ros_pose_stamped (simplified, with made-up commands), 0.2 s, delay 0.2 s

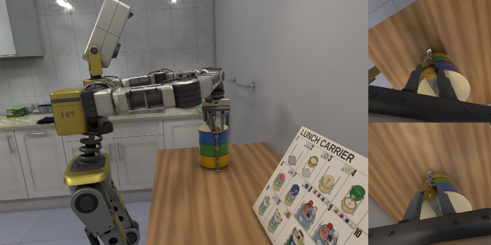R 496 -120 198, 0 0 -100, -90 43 0, 33. L 519 34 198, 0 0 -100, 65 -76 0, 33. Base. Camera 134 -1104 481, 22 95 -24, 97 -24 -6
right_pose: {position: {x: 0.4962, y: -0.1204, z: 0.1981}, orientation: {x: 0.536, y: -0.844, z: 0.000, w: 0.001}}
right_gripper: {position: 0.0330}
left_pose: {position: {x: 0.5186, y: 0.0339, z: 0.1976}, orientation: {x: -0.937, y: -0.349, z: -0.003, w: 0.001}}
left_gripper: {position: 0.0329}
base: {forward: 0.0000, left: 0.0000, turn_left: 0.000}

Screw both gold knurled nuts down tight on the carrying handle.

right_pose: {position: {x: 0.4953, y: -0.1197, z: 0.1968}, orientation: {x: 0.486, y: -0.874, z: -0.001, w: 0.000}}
right_gripper: {position: 0.0140}
left_pose: {position: {x: 0.5177, y: 0.0342, z: 0.1968}, orientation: {x: -0.955, y: -0.297, z: -0.002, w: -0.002}}
left_gripper: {position: 0.0155}
